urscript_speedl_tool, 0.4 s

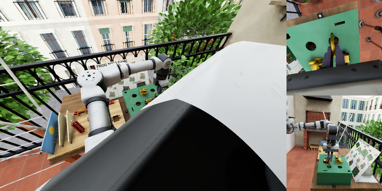R 109 471 479, 0 100 -1, 38 -1 -92, 8. Base. Camera 638, 0 73 68, 100 0 0

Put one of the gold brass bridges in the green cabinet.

speedl(in_tool([-0.001, -0.003, 0.042, 0.02, 0.01, 0.00]), a=5)
rq_move(254)
set_base([0.000, 0.000, 0.000])
